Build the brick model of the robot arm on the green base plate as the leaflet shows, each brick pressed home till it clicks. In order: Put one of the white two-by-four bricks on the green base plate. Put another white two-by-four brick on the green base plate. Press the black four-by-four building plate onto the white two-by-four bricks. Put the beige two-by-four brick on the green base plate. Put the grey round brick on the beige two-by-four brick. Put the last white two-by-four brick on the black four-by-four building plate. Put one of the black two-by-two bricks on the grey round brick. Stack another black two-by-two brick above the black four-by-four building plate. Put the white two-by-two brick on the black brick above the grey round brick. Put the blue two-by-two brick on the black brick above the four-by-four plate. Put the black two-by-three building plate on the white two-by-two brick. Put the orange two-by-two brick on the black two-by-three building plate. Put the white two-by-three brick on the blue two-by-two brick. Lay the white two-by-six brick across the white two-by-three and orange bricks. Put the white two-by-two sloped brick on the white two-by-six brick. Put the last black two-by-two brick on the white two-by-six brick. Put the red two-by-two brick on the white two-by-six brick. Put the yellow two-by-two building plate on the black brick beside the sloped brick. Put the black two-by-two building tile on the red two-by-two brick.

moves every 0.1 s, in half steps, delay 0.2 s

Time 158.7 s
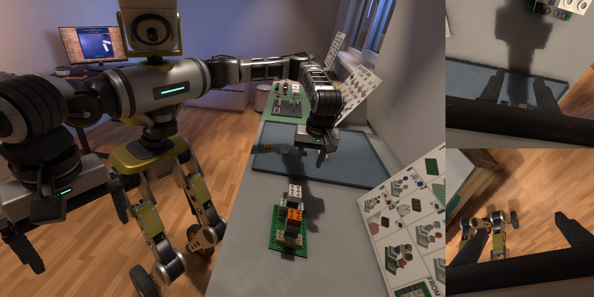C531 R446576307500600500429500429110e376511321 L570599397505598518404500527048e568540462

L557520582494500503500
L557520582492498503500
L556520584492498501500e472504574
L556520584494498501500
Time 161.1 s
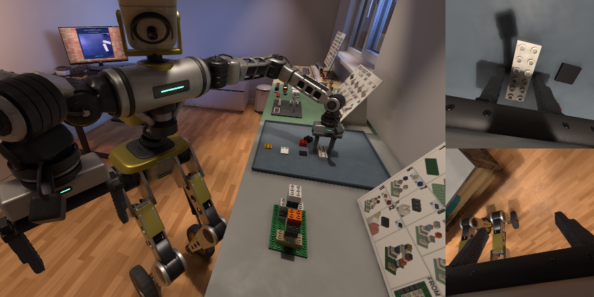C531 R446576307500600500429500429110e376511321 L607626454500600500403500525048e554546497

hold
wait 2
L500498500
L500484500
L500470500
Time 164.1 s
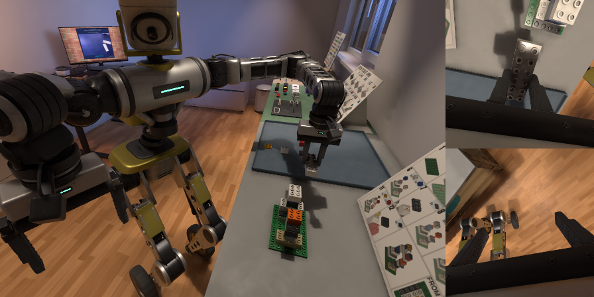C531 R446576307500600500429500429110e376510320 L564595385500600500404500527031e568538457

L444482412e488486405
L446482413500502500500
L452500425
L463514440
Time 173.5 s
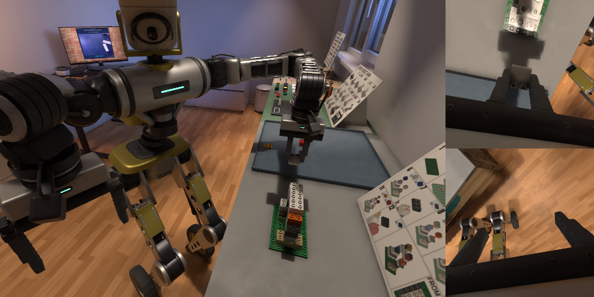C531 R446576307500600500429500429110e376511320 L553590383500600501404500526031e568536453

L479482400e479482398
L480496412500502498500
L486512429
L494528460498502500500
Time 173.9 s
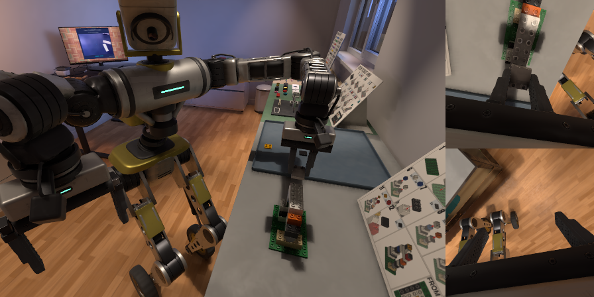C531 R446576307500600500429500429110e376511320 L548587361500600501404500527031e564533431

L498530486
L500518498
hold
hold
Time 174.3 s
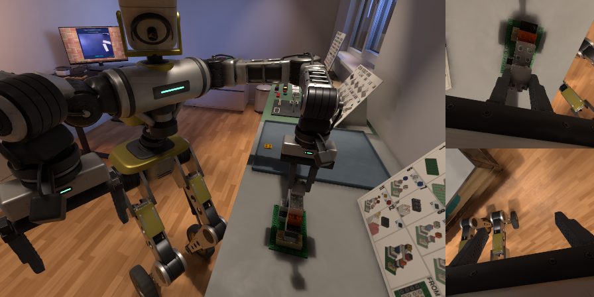C531 R446576307500600500429500429110e376511321 L547592356500600500404500528031e563536426

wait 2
L500506500
L500512500
L500512500
L500510500
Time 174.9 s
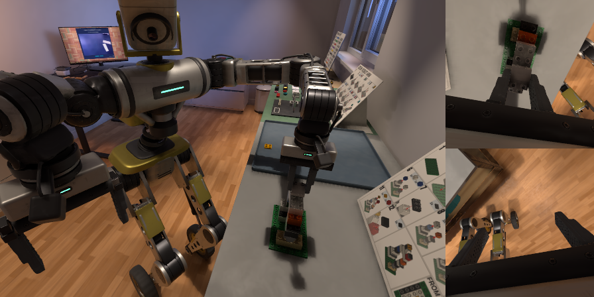C531 R446576307500600500429500429110e376511321 L547593356500600500404500528031e563537426

L500512500
L500514500
L500520500
L500522500
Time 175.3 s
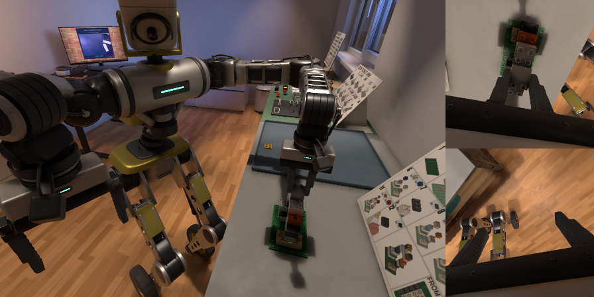C531 R446576307500600500429500429110e376511320 L547594356500600500404500528031e563537426

L500518500
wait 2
L500510500
L500502500
L500500500
L500500500502500500515
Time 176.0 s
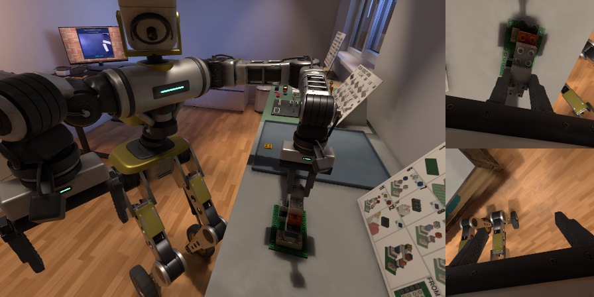C531 R446576307500600500429500429110e376511320 L547595356500600500404500528031e563538426

L500500500500500500512
L500500500500500500500
hold
hold
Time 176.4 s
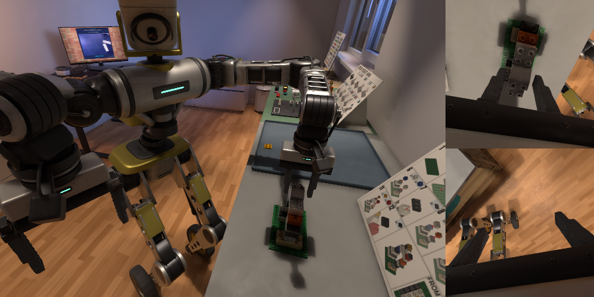C531 R446576307500600500429500429110e376511321 L547595356500600500404500528043e563538426

hold
L500474502
L503452508500502500500
L514454533500506500500e510474533
L527472559500508500505e519484562
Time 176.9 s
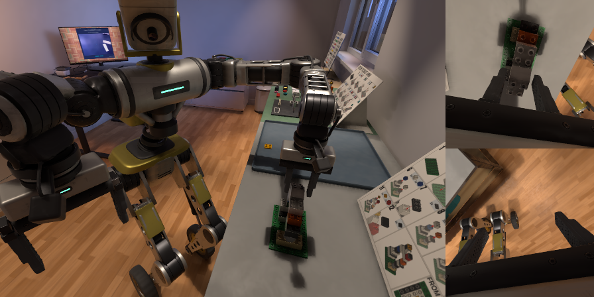C531 R446576307500600500429500429110e376511320 L547591356500600500404500528043e563536427

L539494582500510500500e523500586
L543510596500514500500e521508598
L545520602502514500500
L545522602502514500500
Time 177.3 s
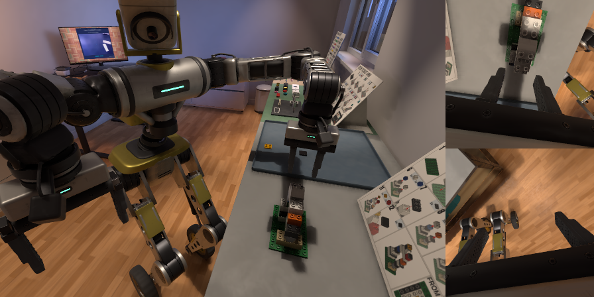C531 R446576307500600500429500429110e376511320 L554587370500600500406501535048e567534444

L545524600500514502500
L543522600500514502500
L545522600502514500500
L545524600502514500500
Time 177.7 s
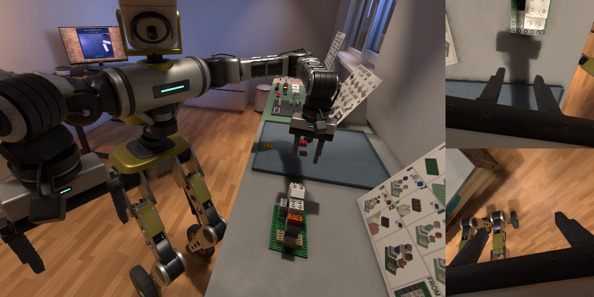C531 R446576307500600500429500429110e376511320 L563592392500600499411500545048e567539467

L545524600500512500500
L543524600500512500500
L543524598500514500500
L545524600502514500500
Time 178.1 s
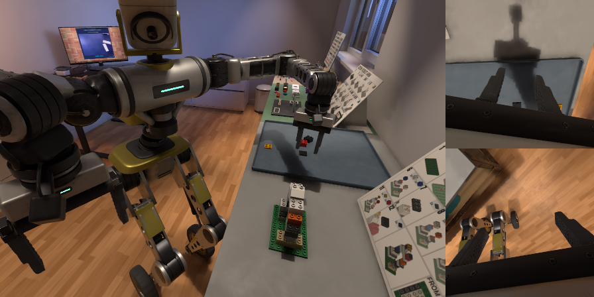C531 R446576307500600500429500429110e376511320 L573597414500600499415500553048e560542488

L545524600502514500500
L545524600500514500500
L545522600500514498500
L545522600500514498500e459506545
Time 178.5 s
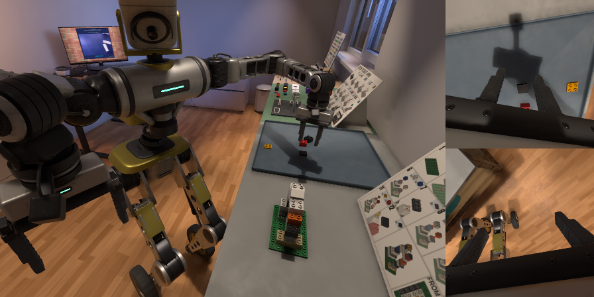C531 R446576307500600500429500429110e376511320 L582602435499600500422500562048e550544502

L545524600502514500500e464508536
Re500504500 L545524600502514500500e467508530
L545524600500514500500
L543524598500514500500
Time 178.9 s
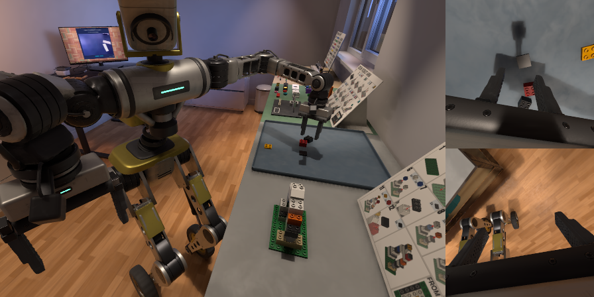C531 R446576307500600500429500429110e376511321 L591607457500600500428500570048e542545510

L540532590500514498500
L535540579500512498500
L522540550502508500500
L510534521502504500500
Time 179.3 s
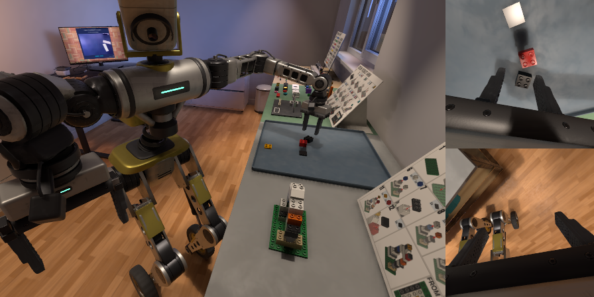C531 R446576307500600500429500429110e376511320 L600613478500600499436501577048e539545513

L502518504
L500506500
hold
hold
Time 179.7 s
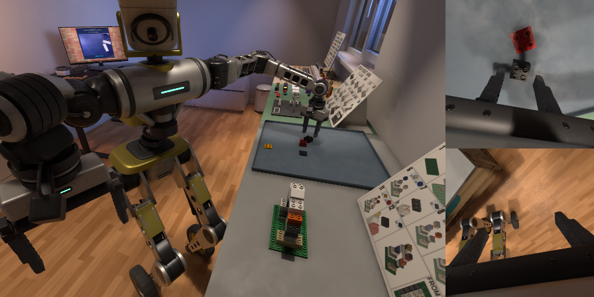C531 R446576307500600500429500429110e376511320 L602619482500600500438500578048e540545512

L500518498
L500534500
L500532500
L500520500
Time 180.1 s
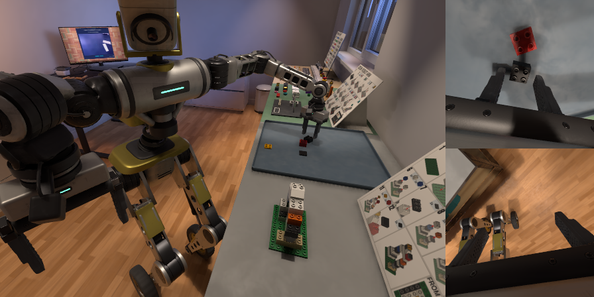C531 R446576307500600500429500429110e376511320 L602623482500600500438500578048e541545511

L500510500
hold
hold
L500500500500500500472
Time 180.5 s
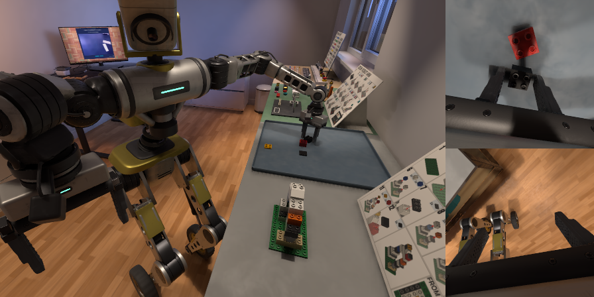C531 R446576307500600500429500429110e376511320 L602626482500600500438500578048e541545511

hold
hold
hold
L500496500
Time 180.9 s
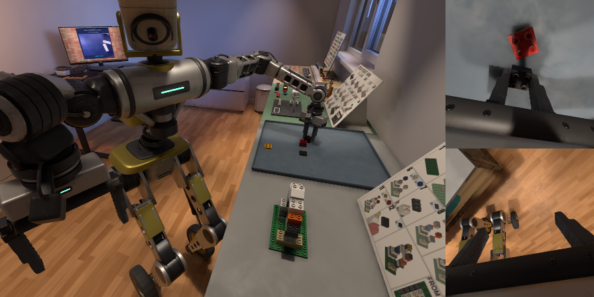C531 R446576307500600500429500429110e376511320 L602626482500600500438500578031e541545511

L500484500
L500470500
L500458500
L500456500
L500470500
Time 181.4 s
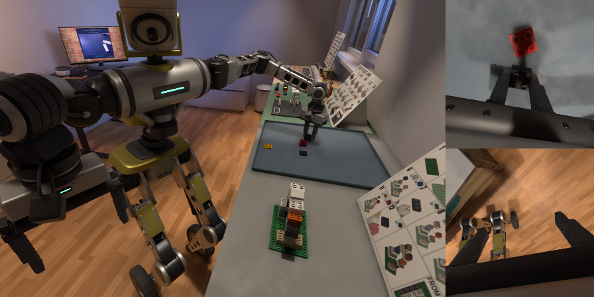C531 R446576307500600500429500429110e376511320 L602621482500600500438500578031e540544512

hold
hold
hold
Re500500498 L492478485500498500500e494508505
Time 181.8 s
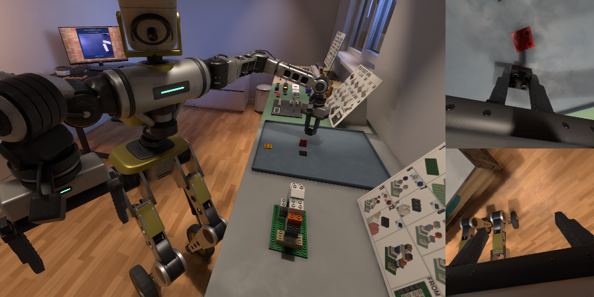C531 R446576307500600500429500429110e376511320 L602616482500600500438500578031e539544513

L484458466500494500500
L473456439500490500500
L461466418500486500500
L455472404500486500500
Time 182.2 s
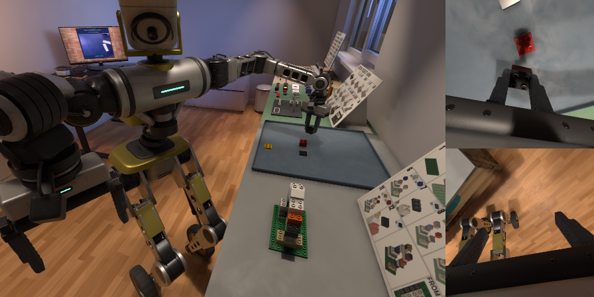C531 R446576307500600500429500429110e376511320 L600610477500600500435500576031e539545513

L455474400500486502500
L455474398500486502500
L453476401500484500500
L455476402498484500500
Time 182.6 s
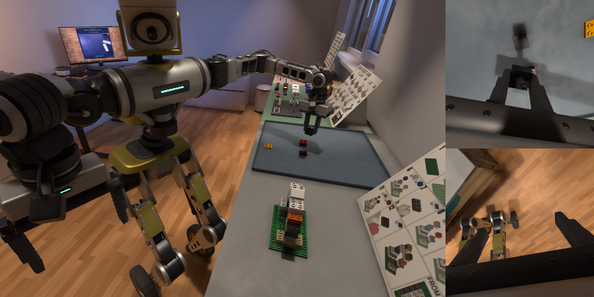C531 R446576307500600500429500429110e376511320 L591604456500600501428500569031e544544509

L455476402498486502500
L455476400498486502500
L455476400500484500500
Re498500500 L455474400500484500500e546484429
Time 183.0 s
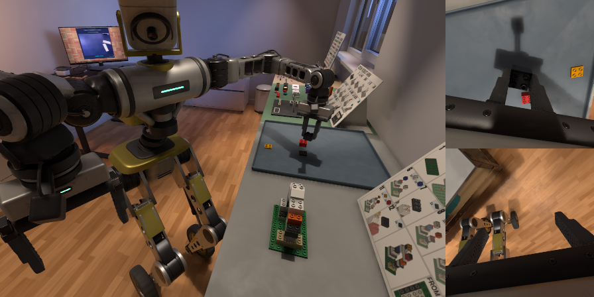C531 R446576307500600500429500429110e376511320 L581599435500600500421500561031e553543499

L455474400500486500500e544478423
L457474402500486500500
L455476402498484500500
L455476402498484500500
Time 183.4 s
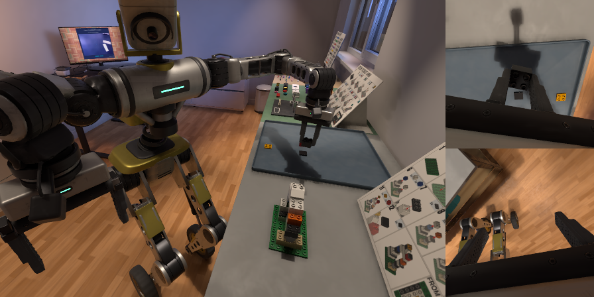C531 R446576307500600500429500429110e376511320 L572593413500600501414500552031e562540482

L455476402500486500500
L455476400500486500500e515478396
L455474400498486500500e505472399
L455474400498486500500
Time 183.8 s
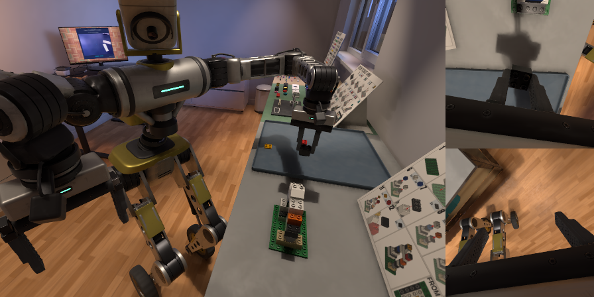C531 R446576307500600500429500429110e376511320 L562588392500600501409500542031e568536461

L457478404500486500500
L463494416500486500500
L468510431498488500500
L482524460
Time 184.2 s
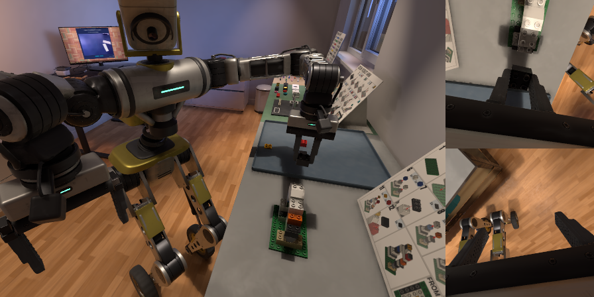C531 R446576307500600500429500429110e376511320 L553583371500600501405500532031e566533439

L494528485
L500520498
hold
hold
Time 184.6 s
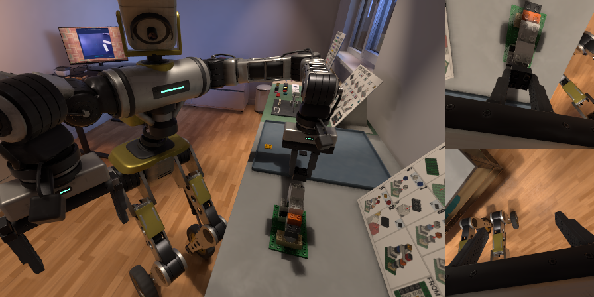C531 R446576307500600500429500429110e376511320 L549588364500600500404500528031e565535434

hold
hold
L500510502
L500520502
L500522502
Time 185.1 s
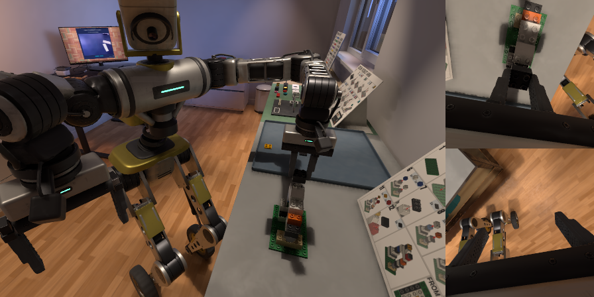C531 R446576307500600500429500429110e376511320 L549589364500600500404500528031e565535434

L500518500
L500514498
L500510498
L500506500
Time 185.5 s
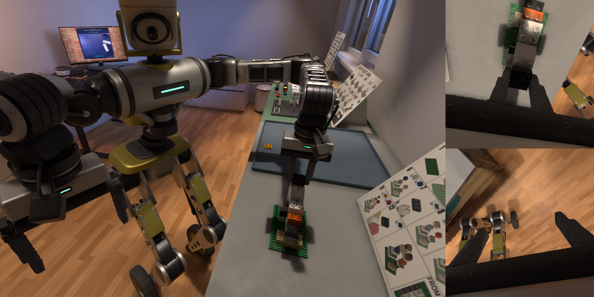C531 R446576307500600500429500429110e376511320 L549593364500600500404500528031e565537434

L500506500
L500512500
L500516500e500502498
L500518500e500502498
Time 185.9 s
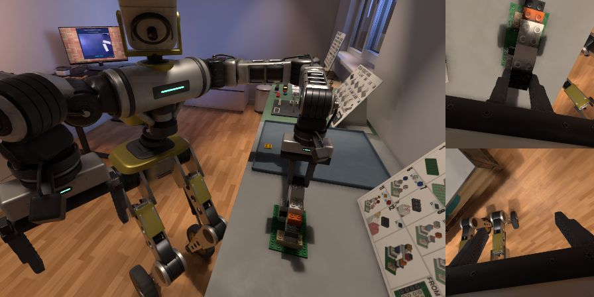C531 R446576307500600500429500429110e376511320 L549594364500600500404500528031e565538434

L500520500e500504498
L500518500
hold
hold
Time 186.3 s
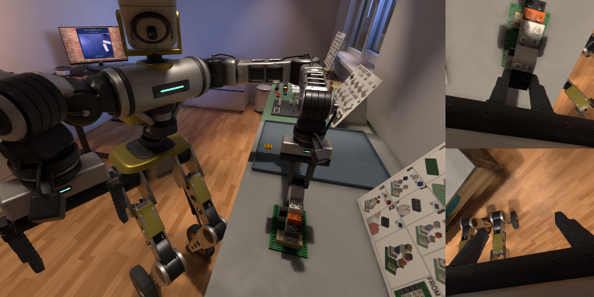C531 R446576307500600500429500429110e376511320 L549595364500600500404500528031e565537434

L500510500
L500502500
L500500500
L500500500500500500514
L500500500500500500512
hold
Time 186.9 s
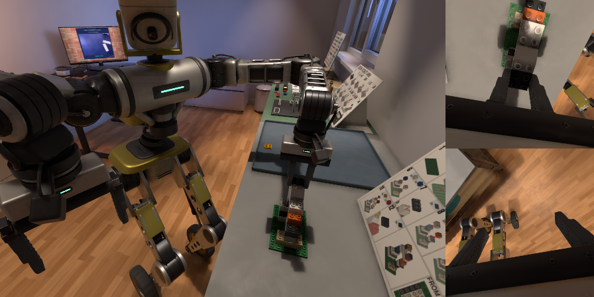C531 R446576307500600500429500429110e376511320 L549595364500600500404500528033e565537434

hold
hold
hold
L500476502
L503454508
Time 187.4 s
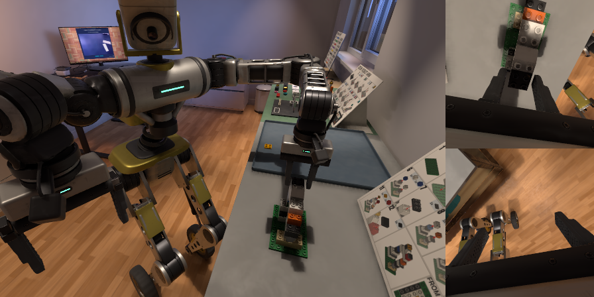C531 R446576307500600500429500429110e376511320 L549595364500600500404500528043e565537434

L511454529
L522470554502500500505
L533490577
L538506590
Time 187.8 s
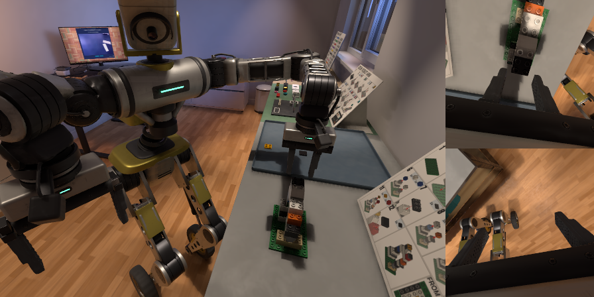C531 R446576307500600500429500429110e376511320 L552587370501600500404500528043e567534440

L539518596500502502500e505510602
L539522596e497510603
L539524594500502500500e489512604
Re502494502 L541526596
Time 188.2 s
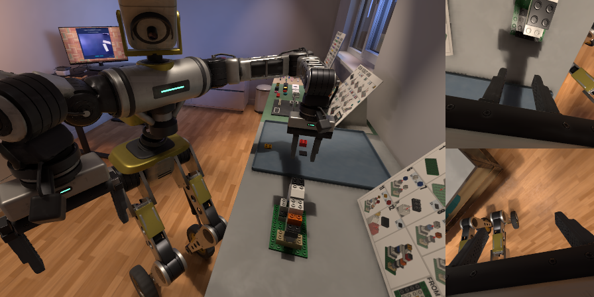C531 R446576307500600500429500429110e376511320 L560590390500600500404500529048e568536462

L539526596
L539528594
L539530594
L540528594500502500500
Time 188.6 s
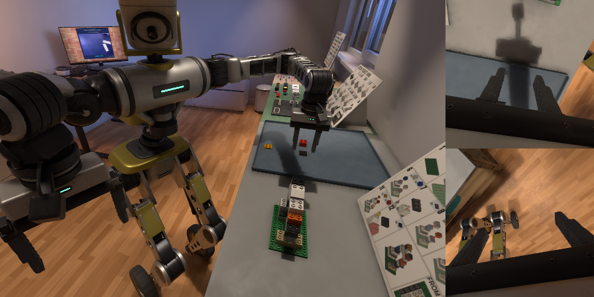C531 R446576307500600500429500429110e376511320 L568595411500600500404500529048e562540483

L539526596
L539526596
L539526594502502500500
L540528594
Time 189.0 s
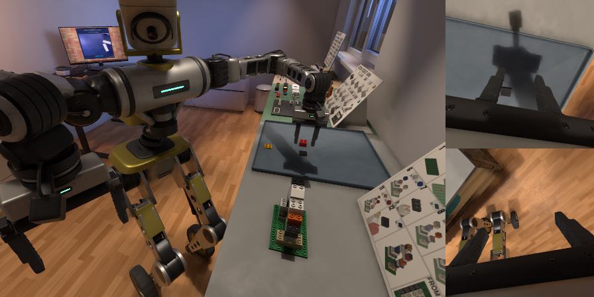C531 R446576307500600500429500429110e376511320 L576601431500600499405500530048e552543500

L540528594
L539528596
L539526596
L539528594500502500500e463506526
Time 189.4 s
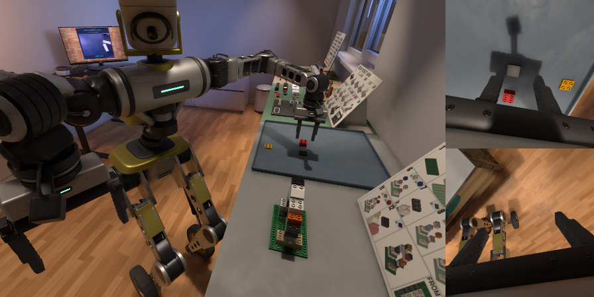C531 R446576307500600500429500429110e376511320 L585607452500600500405500531048e542544510

L535536585e474508519
L530542569
L519540542
L506532519
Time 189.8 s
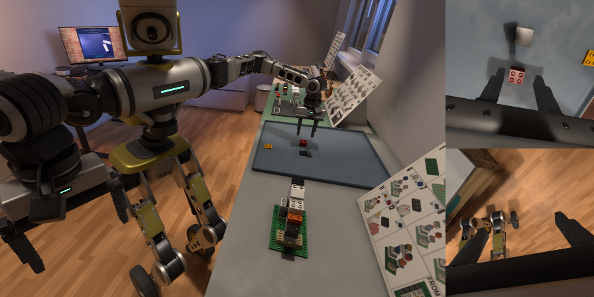C531 R446576307500600500429500429110e376511320 L592615470499600500405499532048e537545514

L502518504
hold
hold
hold
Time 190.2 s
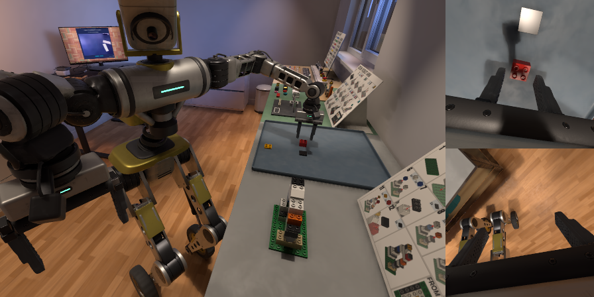C531 R446576307500600500429500429110e376511320 L593619473500600500405500532048e537545514

L498518500
L498536500
L500534500
L502520500
L500510500
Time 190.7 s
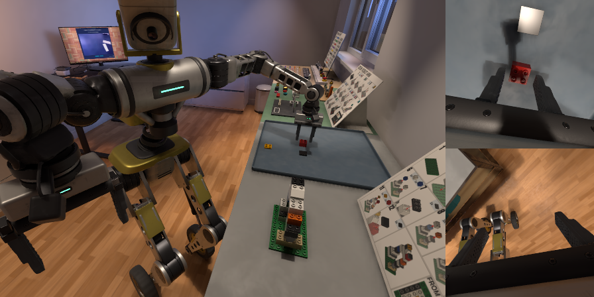C531 R446576307500600500429500429110e376511320 L593624473500600500405500532048e539545513

hold
hold
L500498500500502498472
hold
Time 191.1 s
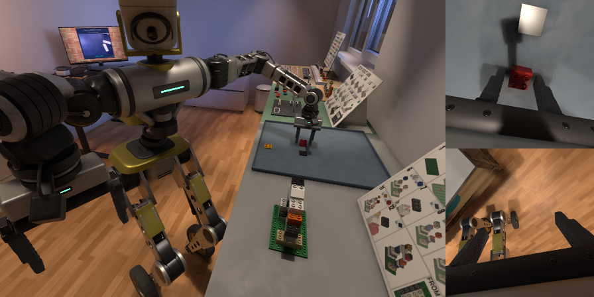C531 R446576307500600500429500429110e376511320 L593626473500600500405500532048e539545513

L500500500500500500500
hold
L500498500
L500484500
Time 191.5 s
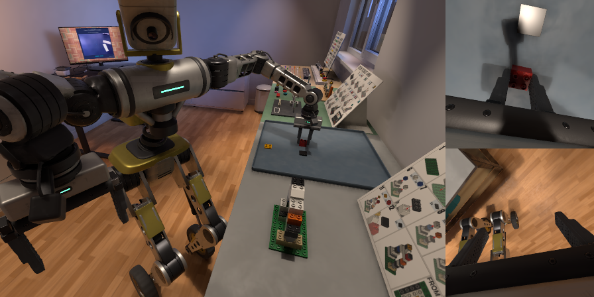C531 R446576307500600500429500429110e376511320 L593626473500600500405500532031e539545513

L500468500
L500458500
L500456500
L500472500
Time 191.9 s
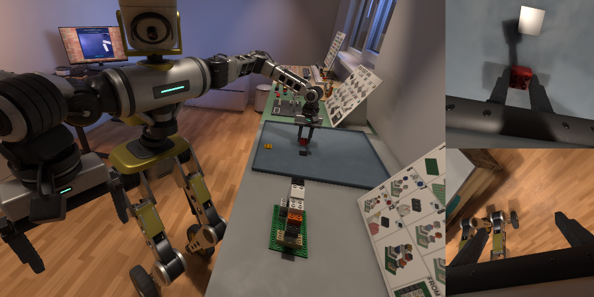C531 R446576307500600500429500429110e376511320 L593621473500600500405500532031e537545514

L500490500
hold
hold
L494478485
